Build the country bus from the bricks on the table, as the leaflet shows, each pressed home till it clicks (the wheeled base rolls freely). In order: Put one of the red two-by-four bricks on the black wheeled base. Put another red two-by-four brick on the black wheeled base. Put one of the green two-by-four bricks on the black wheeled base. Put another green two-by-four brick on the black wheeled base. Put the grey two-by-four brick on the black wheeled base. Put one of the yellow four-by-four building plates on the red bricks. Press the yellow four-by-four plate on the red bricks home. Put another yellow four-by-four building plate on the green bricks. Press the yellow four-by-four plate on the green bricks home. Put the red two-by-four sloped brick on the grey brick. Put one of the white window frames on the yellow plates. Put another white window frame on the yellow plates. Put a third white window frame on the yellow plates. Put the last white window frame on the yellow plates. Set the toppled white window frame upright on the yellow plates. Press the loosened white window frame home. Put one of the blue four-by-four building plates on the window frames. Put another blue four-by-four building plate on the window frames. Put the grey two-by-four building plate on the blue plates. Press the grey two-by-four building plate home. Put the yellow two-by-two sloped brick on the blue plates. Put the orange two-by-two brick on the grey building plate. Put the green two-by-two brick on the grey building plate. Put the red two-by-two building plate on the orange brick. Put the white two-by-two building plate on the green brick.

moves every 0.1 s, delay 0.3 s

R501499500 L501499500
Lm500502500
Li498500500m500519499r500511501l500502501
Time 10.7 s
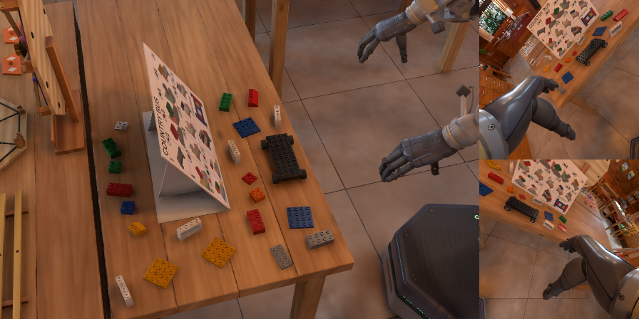C550 R603729534500600500400500504096t515488623i521606624m504606625r487607622l472604602e669721586 L600729435500600500600500496096t515512623i521394624m504394625r487393622l472396602e656718372

R501500500 L501500500i496500500m500544485r500542494l502524507
Li495500500m501555462r502563467l506554496
Lm502540457r503550448l507560468
Li498500500m502517470l505537455
Ll501510465
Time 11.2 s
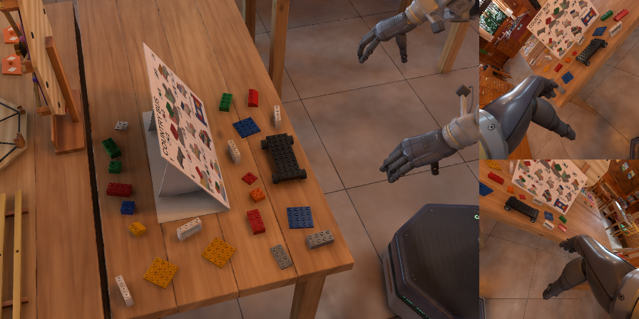C550 R602729534500600500400500504096t515488623i521606624m504606625r487607622l472604602e668721586 L600729435500600500600500496085t515512623i518395624m504429617r487424620l473412608e656718372

Lm500501494l500500486
Lt500499500i500501500m500500495r500499495l500499494
L501497496500502500500t500491501i500509501
L501494491499504500500t500491502i500508502
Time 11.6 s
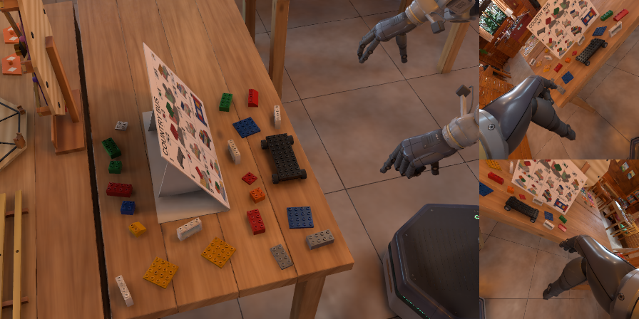C550 R602729534500600500400500504096t515488623i521606624m504606625r487607622l472604602e669721586 L600729435500600500600500496072t515512623i515395624m506457578r490461570l478461563e656718372

L500491484499508501500t500478503i500521503m500500497r500500497l500500498
L499490477498513501500t500496501i500505501m500499500r500500499l501500500
L499492469497516500500t500485501i500516501m500500499r500500498l500500499
L499496463497518500500t500506498i500493498m500500502r500500501l500500501
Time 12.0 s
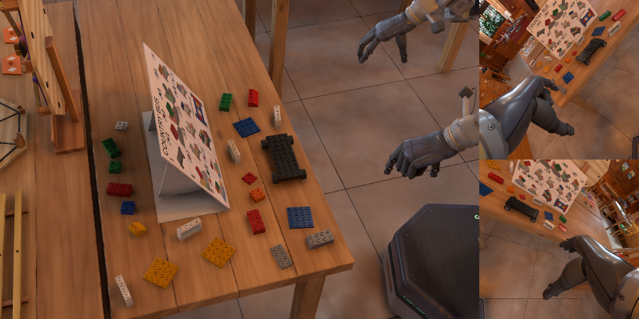C550 R602729534500600500400500504096t515488623i521606624m504606625r487607622l472604602e669721586 L600728432500600499600500491059t515504625i515403626m506457574r490460566l479461560e657717371

L499502461497519501500t500494500i500506500m500500499r499500500l500500499e537500490
L499507461497519502500t501481498i501519498m500500497r500499498l500500498e536502494
L499512461497519502500t500506499i500494499m500500501r500500501l500500501e531504498
L499515462497518502500e525505501
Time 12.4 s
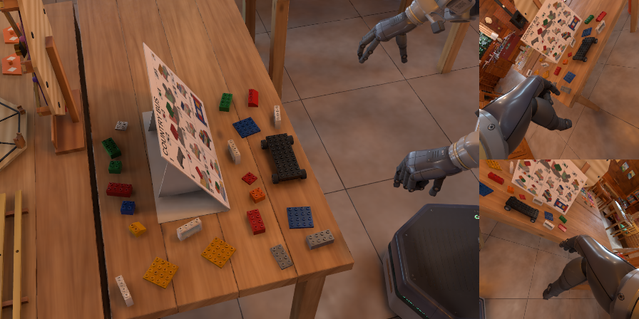C550 R603729534500600500400500504096t515488623i521606624m504606625r487607622l472604602e669721586 L599725418499600495595500467045t515495625i515413627m506457574r490460565l479461559e669716365

L499517463497518502500e519504502
L500518464497519502500e514502501
L500520464497519502500e510501501
L499521464497519503500e505500500
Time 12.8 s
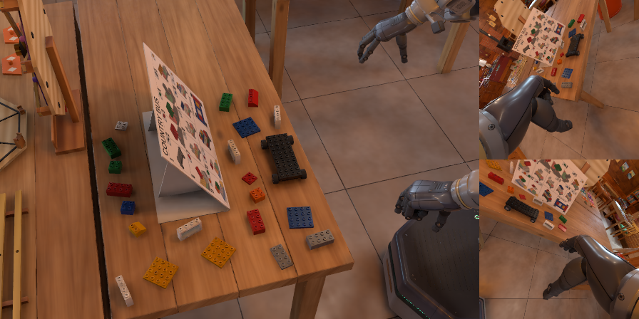C550 R603729534500600500400500504096t515488623i521606624m504606625r487607622l472604602e669721586 L598731401494600492582500443050t515497625i515409626m506457574r490460566l478461560e683717364

L499521465497519503500e501499499
L500521465498519503500e497497498
L500521465498519503500e494495497
L499521465498518503500e490494496
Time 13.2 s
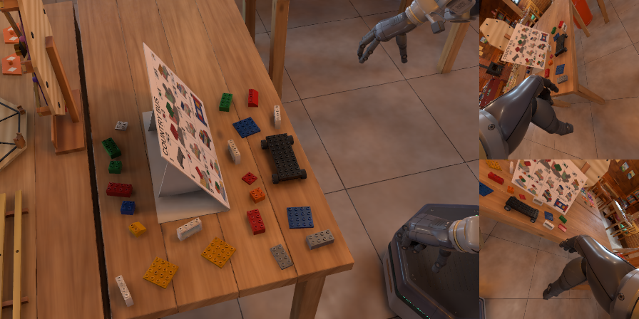C550 R603729534500600500400500504096t515488623i521606624m504606625r487607622l472604602e669721586 L597740385488599491562500422055t515501624i515406625m506456575r490460566l478461560e688718365

L499521466498518503500e487493495
L500521467498519504500e484491494
L500518470498519504500
L499515475498517503500
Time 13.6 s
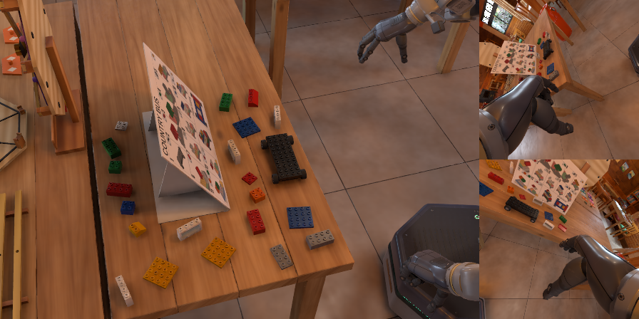C550 R603729534500600500400500504096t515488623i521606624m504606625r487607622l472604602e669721586 L596750369482598493539501408055t515501624i515406625m506456575r490460566l478461560e686716363

L500511481499514502500
L500507487500510502500
L501504493
L501501498499501501500
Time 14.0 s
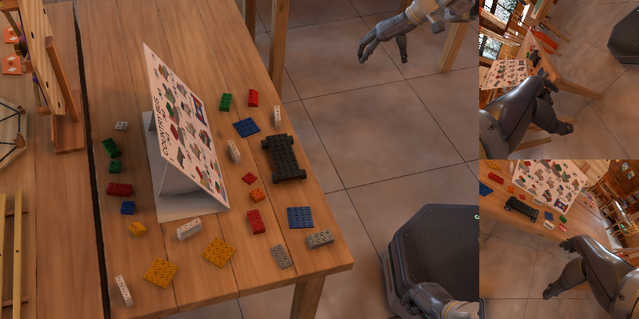C550 R602729534500600500400500504096t515488623i521606624m504606625r487607622l472604602e668721586 L596758357476597497513500401055t515501624i515406625m506456575r490460566l478461560e678712361

hold
hold
hold
hold
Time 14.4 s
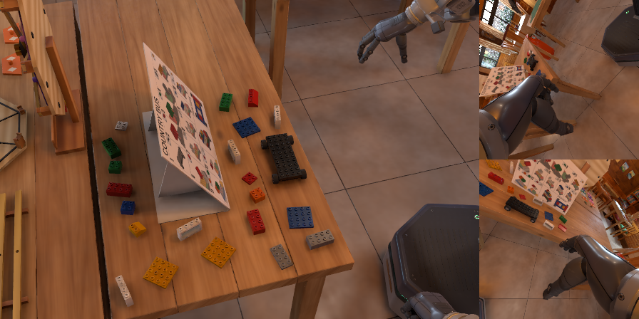C550 R602729534500600500400500504096t515488623i521606624m504606625r487607622l472604602e668721586 L595759354474596499506501400055t515501624i515406625m506456575r490460566l478461560e675710361

hold
L502499500
hold
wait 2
B500501499
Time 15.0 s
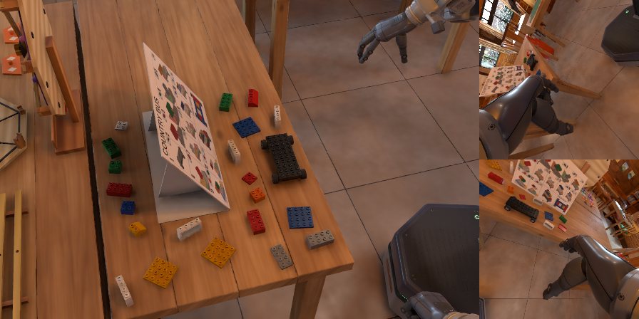C550 R603729534500600500400500504096t515488623i521606624m504606625r487607622l472604602e668721586 L596759354474596499507500400055t515501624i515406625m506456575r490460566l478461560e675711361

B500504496
B500508492
L501500500 B500513489
B500517485
B499521481
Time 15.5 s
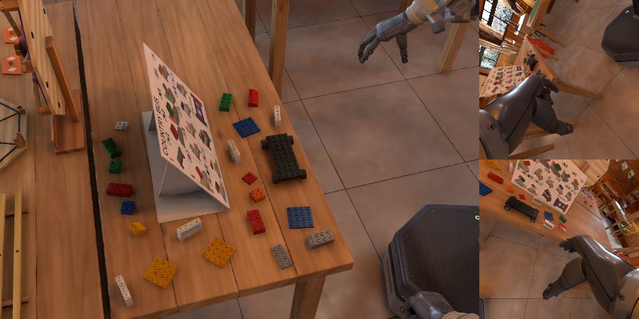C550 R603729534500600500400500505096t515488623i521606624m504606625r487607622l472604602e669721585 L595759354474596499506500400055t515501624i515406625m506456575r490460566l478461560e674711360

B499524477
B500528474
B500532471
B500536467
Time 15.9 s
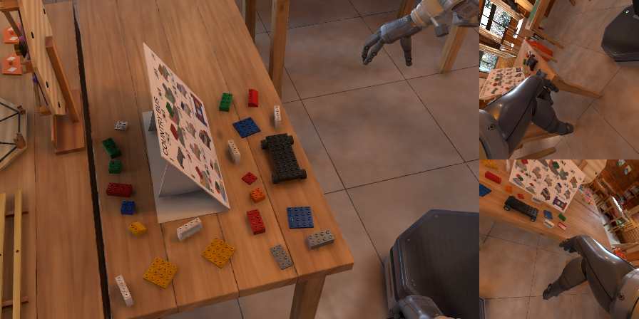C550 R606729531500600500400500510096t515488623i521606624m504606625r487607622l472604602e674721580 L588759352474596500501500400055t515501624i515406625m506456575r490460566l478461560e669711355

B500540464
B501543461
B501546458
B501549455
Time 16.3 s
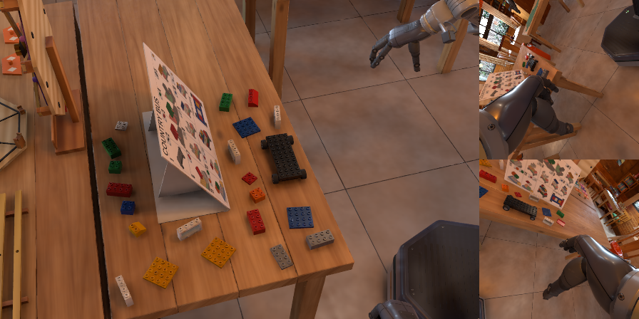C550 R610729526500600500402500519096t515488623i521606624m504606625r487607622l472604602e682721569 L576759350474596502491500400055t515501624i515406625m506456575r490460566l478461560e658711345

B500553452
B501555449
B501558447
B501560445
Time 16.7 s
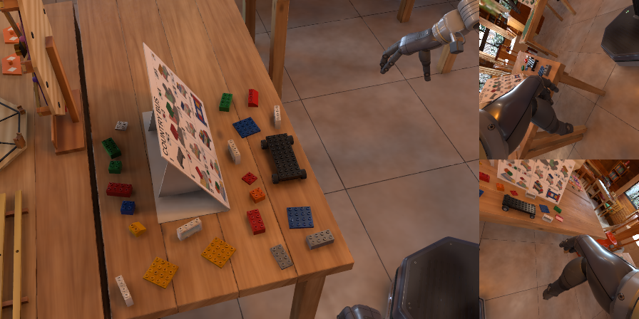C550 R617729517500600500406500534096t515488623i521606624m504606625r487607622l472604602e695721546 L556759347474596506476500403055t515501624i515406625m506456575r490460566l478461560e634711330

B501562443
B502564441
B502566439
B502568438
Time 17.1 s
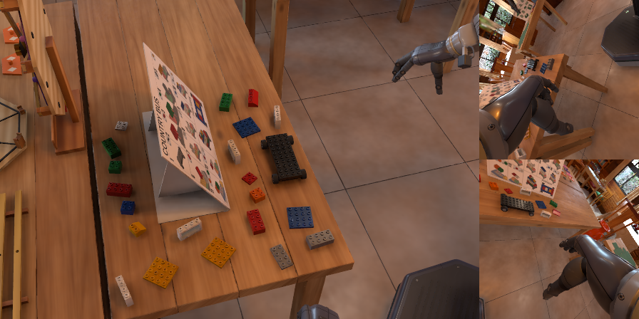C550 R622729507500600500412500547096t515488623i521606624m504606625r487607622l472604602e702721528 L537759348476596510463500407055t515501624i515406625m506456575r490460566l478461560e615711321

B502569437
B502570436
B502571435
B502571434
